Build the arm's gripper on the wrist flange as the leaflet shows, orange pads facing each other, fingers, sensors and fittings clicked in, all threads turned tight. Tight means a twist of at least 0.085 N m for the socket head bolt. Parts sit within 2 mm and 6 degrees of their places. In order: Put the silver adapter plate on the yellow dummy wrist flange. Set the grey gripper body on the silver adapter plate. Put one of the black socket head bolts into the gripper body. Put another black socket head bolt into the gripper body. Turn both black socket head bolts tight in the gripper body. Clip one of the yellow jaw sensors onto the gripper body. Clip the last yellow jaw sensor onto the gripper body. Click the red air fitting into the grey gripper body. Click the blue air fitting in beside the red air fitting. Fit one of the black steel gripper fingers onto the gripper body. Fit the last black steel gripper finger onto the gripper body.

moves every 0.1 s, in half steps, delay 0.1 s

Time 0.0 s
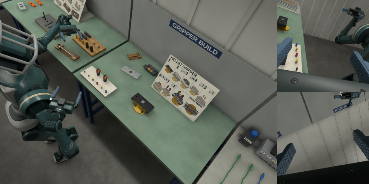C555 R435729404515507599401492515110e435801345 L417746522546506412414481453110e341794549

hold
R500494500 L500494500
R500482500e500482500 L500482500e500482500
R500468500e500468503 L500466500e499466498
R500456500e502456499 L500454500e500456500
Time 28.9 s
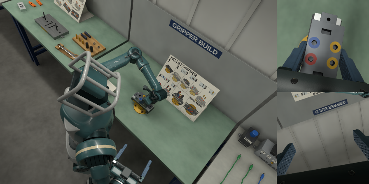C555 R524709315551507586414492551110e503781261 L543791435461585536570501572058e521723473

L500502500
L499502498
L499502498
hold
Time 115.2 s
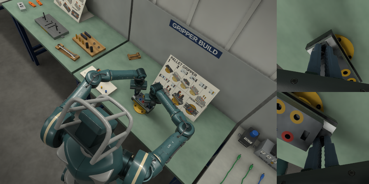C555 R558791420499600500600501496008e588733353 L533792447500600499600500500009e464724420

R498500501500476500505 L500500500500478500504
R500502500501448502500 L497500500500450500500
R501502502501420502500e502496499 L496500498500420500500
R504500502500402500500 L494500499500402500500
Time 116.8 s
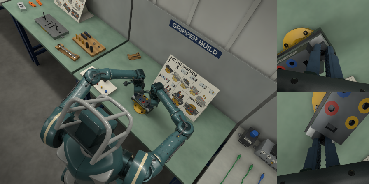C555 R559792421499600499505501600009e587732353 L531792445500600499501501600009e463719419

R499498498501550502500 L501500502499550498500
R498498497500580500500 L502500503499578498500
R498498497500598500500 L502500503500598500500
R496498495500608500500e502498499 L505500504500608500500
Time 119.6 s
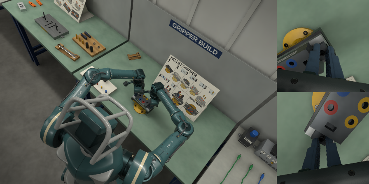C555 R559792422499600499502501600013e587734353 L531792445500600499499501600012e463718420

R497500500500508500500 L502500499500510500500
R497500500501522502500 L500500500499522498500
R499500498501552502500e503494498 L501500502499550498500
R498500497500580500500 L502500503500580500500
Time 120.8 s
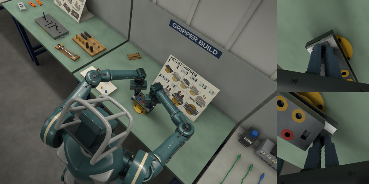C555 R558792420499600500600501497008e588733352 L533792446500600498600500501009e464724420

L501500502502504499500
R497498500498500501500
hold
hold
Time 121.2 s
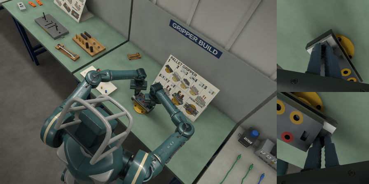C555 R558792420499600500600501496008e588733353 L533792446500600499600500499009e464724420

R497500500500490500510e500490500 L500500500500490500510
R499500498500476500505e500492500 L500500500500476500504
R503498500501448502500 L498500501500448500500
R504500502500420500500 L499500498502420499500
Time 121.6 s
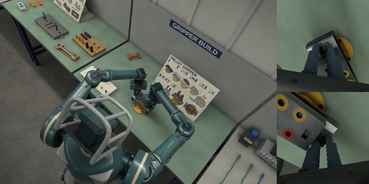C555 R557792420499600500599501516013e588733352 L533792446500600499598500520013e464723420

R505500504500402500500 L496500498502402499500
R505500504500392500500 L493500498500392500500
R505500504500390500500e500494500 L495500496500390500500
R504500505500390500500 L496500495500390500500e500482497
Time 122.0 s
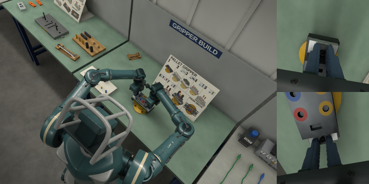C555 R559792421498600499558502582013e588733353 L532792446500600499555501584012e463721420

R502500506500402500500 L498500494500402500500
R501500504502420499500 L499500496500420500500
R501500502502454499500 L500500497500454500500
R498498501500484500500 L502500499500484500500
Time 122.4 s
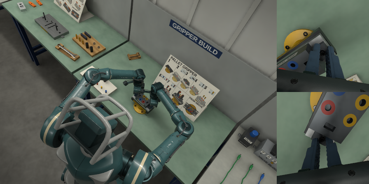C555 R559792422499600499503501600013e587733353 L531792445500600499500501600013e463718420

L502500499
hold
R497500500501502502487 L502500499499504498488
R497500500501510502500 L502500499499510498500
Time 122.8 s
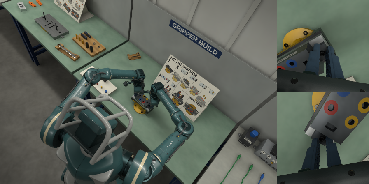C555 R559792421499600499502501600009e587733353 L531792445500600499499501600011e463718420

R497500500500522500500 L503500500500522500500
R499500498500550500500 L503500500500552500500
R498500497501580502500 L502500503500580500500
R498500497500600500500e502494499 L502500503498600501500
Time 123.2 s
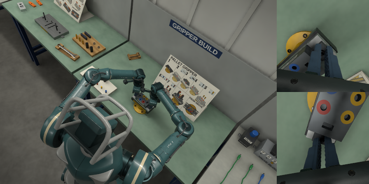C555 R559792421499600500538501593008e588733353 L531792446500600499534501594008e463720420

R496500495498610501500 L505500504498610501500
R496500495498612501500 L505500504500614500500
R496500495498612501500 L505500504500612497500
R495500496498600501500e500494500 L505500504499598498500
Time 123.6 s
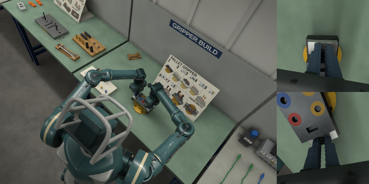C555 R558792420498600500594502534009e588733352 L532792446500600499593501537009e464723420

R493500498500580500500 L505500504500580500500
R494500499500546500500 L504500502502548499500
R496500498498516501500
hold
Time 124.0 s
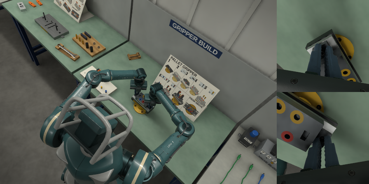C555 R558792420499600500600501496008e588732353 L533792446500600499600500500008e464723420

hold
R497500500501490502510 L501500502500492500510
R499500498501476502505 L500500500500478500505
R502502499498448501500 L499500498502448499500
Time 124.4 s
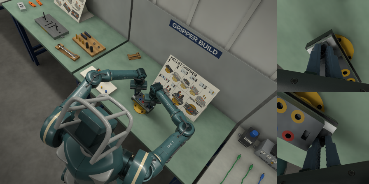C555 R557792420498600500600502503013e588732352 L533792446500600499600501507013e464723420

R504502502500420500500 L497500500502420499500
R505500504500402500500 L494500499500402500500
R505500504500392500500 L495500496500392500500
R504500505502388499500e498494504 L496500495500388500500
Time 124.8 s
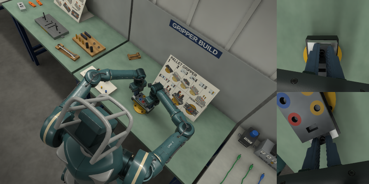C555 R558792420498600499574502568013e588734353 L532792446500600499571501570013e463721420

R504500505502390499500 L496500495500390500500e502482496
R504498505500402500500 L496500495500402500500
R504498505500420500500 L498500497500420500500
R500502503500454500500 L500502497500454500500
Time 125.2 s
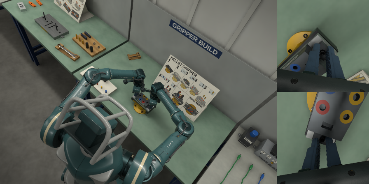C555 R559792421498600499509501600013e587733353 L531792445500600499506501600013e463718420

R498500501500484500500 L502500499500484500500
hold
hold
R497500500500510500487 L504500499500510500487
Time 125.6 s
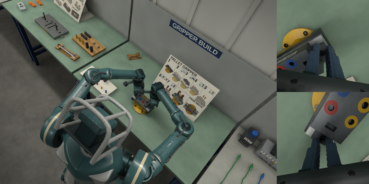C555 R559792422499600499502501600013e587733353 L531792445500600499498501600013e463718419

R499500498500524500500 L504500499500524500500
R499500498501550502500 L503500500499552498500
R498502497500580500500 L502500503499580498500
R496502495500600500500e503494498 L502500503500600500500
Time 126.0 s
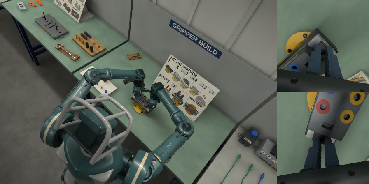C555 R559791421498600499538501592008e588733353 L531792446500600499534501594008e463719420

R496502495500608500500 L505500504500610500500
R496502495498612501500 L505500504498614501500
R495502496498612501500 L505500504500612500500
R495502496498600501500 L505500504502600499500
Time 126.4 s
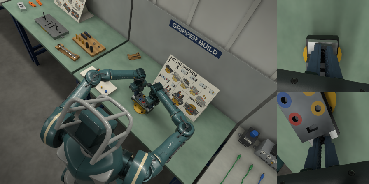C555 R558791420499600500594501534009e588733353 L532792446500600498593501537009e464723420

R495502496498582501500e500496500 L505500504502580499500
R496502498498548501500 L506500501500546500500
L503500500500516500500
L503500500
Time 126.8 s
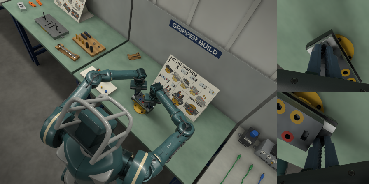C555 R558791420499600500600501495008e588732353 L533792446499600499600501500008e464724420

hold
R497502500500498500510 L503500500500498497510
R499502498500490500505 L503500500500492497505
R500502500498476501500 L501500502500478500500
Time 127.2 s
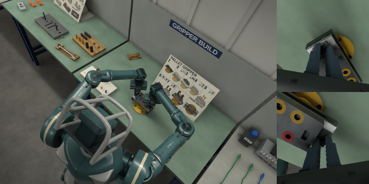C555 R558792420499600500600501498013e588732352 L533792447500600499600500502013e464724420

R501500502500448503500 L500500500500450500500
R504498502501422502500 L499500498500420500500
R506500501502402499500 L495500496500400500500
R505500504502392499500e500496500 L494500495500392500500
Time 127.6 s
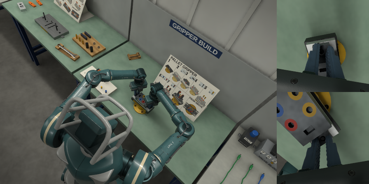C555 R558792420498600500586502551013e588734352 L532792446500600499584500554013e464722420

R506500505500390500500 L495500496500390500500
R504500505500390500500 L496500495500390500500
R501502504500402500500 L496500495500402500500
R501500504502418499500e496496505 L498500497501418502500
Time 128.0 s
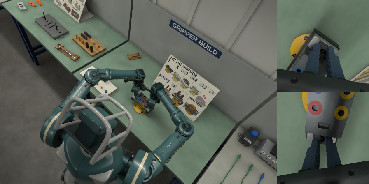C555 R559792421498600499523501597013e588734353 L531792445500600499520501598013e463720420

R501500502502452499500 L500500497500454500500
L502500499500486500500
R498500501 L504500499500498500500
hold
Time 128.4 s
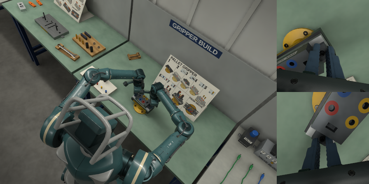C555 R559792421499600500502500600012e588733353 L531792445499600499498501600013e463719420

R498500501500502500487 L504500499499502498487
R500500500500508500500 L504500499499510498500
R500500500500522500500 L504500499499522498500
R500500497500552500500 L503500500500552500500
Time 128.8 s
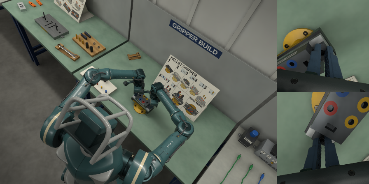C555 R559792421499600499510501599009e588733353 L531792445500600499506501600009e463719420

R500500497500580500500 L504500502500582500500
R499500496500598500500e503496498 L504500502499600498500
R496500495500608500500 L505500504499608498500e502506499
R496500495498612501500 L505500504500612500500
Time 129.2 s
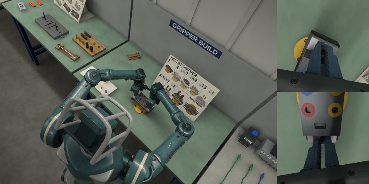C555 R558792421499600500572501569009e588732353 L532792446500600499569501572009e463722420

R495500496498610501500 L507500502500612500500
R495500496498600501500 L505500504500600500500
R494500499500580500500 L505500504502580499500
R496500498500546500500 L505500504500546497500
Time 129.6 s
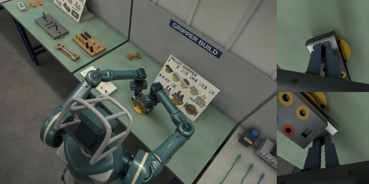C555 R558792420499600499600501503009e588733353 L533792446499600499600501507008e464723420

R497500500
R497500500500502503500 L504500502502504499500
hold
R497500500500498500510 L504500502502498499510
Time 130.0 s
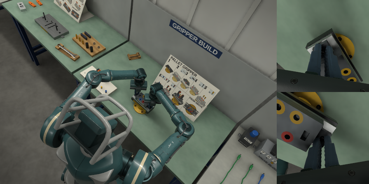C555 R558792420499600500600501495008e588733353 L533792446499600498600501499008e464724420

R499500498500490500505 L502500503502490499505
R500502500498476501500 L504500502500478497500
R502502503500448503500e500496500 L508500501502448499500
R505502504501420502500 L504500499502418499500
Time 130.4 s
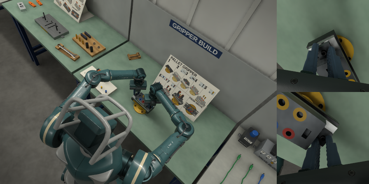C555 R557792420498600499599502516013e588733353 L532792446499600499598501518018e464723420

R506500501500400500500 L499500498502400499500
R505500504500392500500 L493500498500390500500
R504500505502388499500e500494500 L495500496500386500500
R505500504502390499500 L496500495500390500500
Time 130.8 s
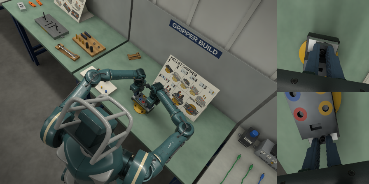C555 R559792421498600499558501582013e588733353 L532792446500600499555501584013e463721420

R504500505500402500500 L496500495500402500500
R501500504500420500500 L498500497500418500500
R500500503500454500500 L500500497500454500500
R500500500500484500500 L503500498500486500500
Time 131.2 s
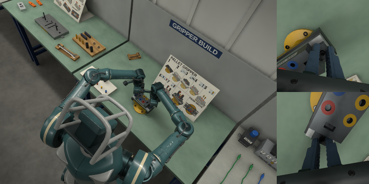C555 R559792422499600499503501600013e587733353 L531792445500600499499501600013e463719420

hold
hold
R498500501500510500487 L504500499500510500487
R500500500500522500500 L504500499500524500500
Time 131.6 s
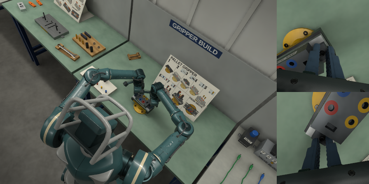C555 R559792422499600499505501600011e587733353 L531792445500600499501501600010e463719420

R500500497500550500500e502496499 L504500502499552498500
R500500497501580502500 L504500502499580498500
R498502497500598500500 L504500502500600500500
R498502497500608500500e502496499 L505500504500610500500
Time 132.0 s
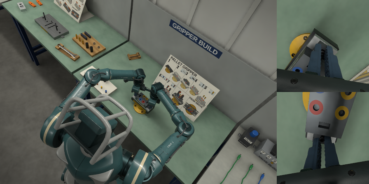C555 R559791421499600500556501583008e588733353 L532792446500600499553501585009e463721420

R495502496500612500500 L505500504500612500500
R495502496498612501500 L505500504500610500500
R495502496498600501500 L506500505500598500500
R496502498498582501500e500496500 L507500502500582500500
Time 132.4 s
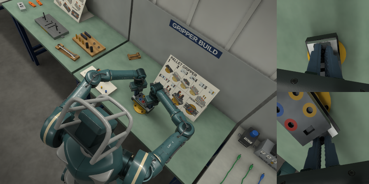C555 R558791420499600500599501517008e588733353 L532792446499600499598501521009e464724420

R496502498498548501500 L507500502500548497500
L504500502500516497500
hold
hold
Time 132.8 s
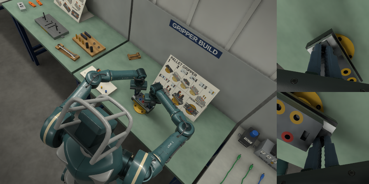C555 R558791420499600500600501495008e588732353 L533792446499600498600501499008e464724420

R500502500500490500510 L504500502502490499510
R500502500500476500505 L504500502502476499505
R500502500500448503500 L503500500500448497500e500488500
R504500502500420503500 L500500497500420500500
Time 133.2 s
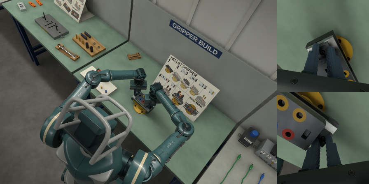C555 R557792420498600499599502516013e588733353 L533792446500600499598500519013e464723420

R507500502500400500500 L496500498500400500500
R505500504502392499500 L495500496500392500500
R504500505502390499500e500496500 L495500496500390500500
R505500504500390500500 L496500495500390500500
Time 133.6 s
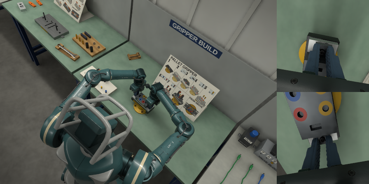C555 R559792421498600500558501582013e588733353 L532792446500600499555501584013e463721420

R504498505500402500500 L496500495501402502500
R502498506500420500500 L499500496500420500500
R500500503500454500500 L500500497500454500500
R500502500500484500500 L504500499500484500500
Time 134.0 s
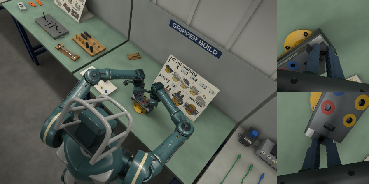C555 R559791422499600499504501600013e587733353 L531792445500600499500501600013e463719420

hold
hold
R497502500500510500487 L504500499499510498487
R499500498500524500500 L504500499499524498500
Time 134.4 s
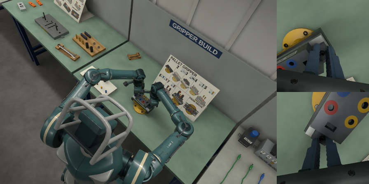C555 R559792421499600499505501600010e587734353 L531792445499600499501501600012e463719420

R499500498501550502500e503492498 L506500501499552498500
R498500497500580500500 L504500502499580498500
R498500497500600500500 L505500504499600498500
R496502495500608500500 L505500504500610500500
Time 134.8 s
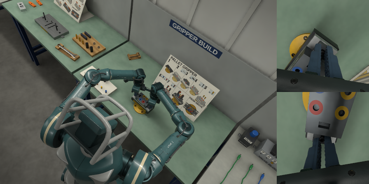C555 R559791421499600500556501583008e588733353 L532792446500600498552501585009e463721420

R496502495500612500500e502498499 L505500504502614499500
R495502496498612501500 L505500504500612500500
R493502498498600501500 L506500505500600500500
R493502498498580501500 L507500502500580497500
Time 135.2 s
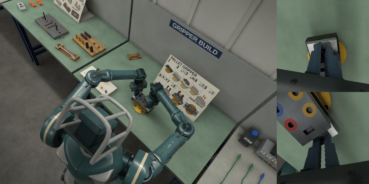C555 R558791420499600500599501517008e588733353 L533792446499600498598501521009e464724420

R496502498498548501500 L505500504500548497500
hold
hold
hold
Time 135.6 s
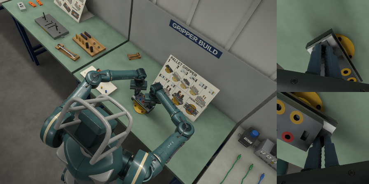C555 R558791420499600499600501495008e588733353 L533792446500600498600500499008e464724420

R497502500500494500510 L504500502
R499502498500486500505
R503502500498462501500e500494500
R504502502500438503500
R504500502501424502500
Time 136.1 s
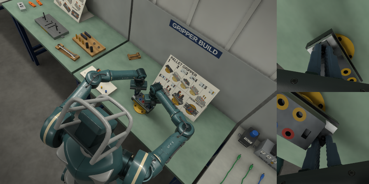C555 R558792420499600499599502516013e588733353 L533792446500600498600500499008e464724420

R504500502502422499500
R504500502500434500500
R504500502500452500500
R503502500500474500500
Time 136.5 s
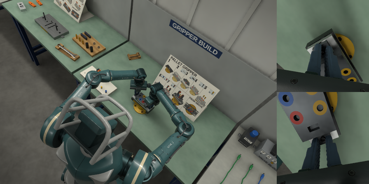C555 R558792420498600499577502563013e588734352 L533792446500600498600500499008e464724420

hold
R501500502
hold
R500500500500500500487
hold
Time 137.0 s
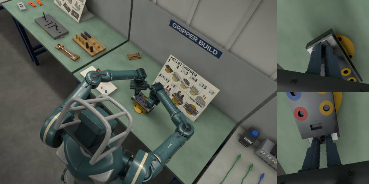C555 R558792420498600499573502569012e588734353 L533792446500600498600500499008e464724420

hold
hold
R500502500500502500500
R500502500500504500500
R499502498500510500500e502490499
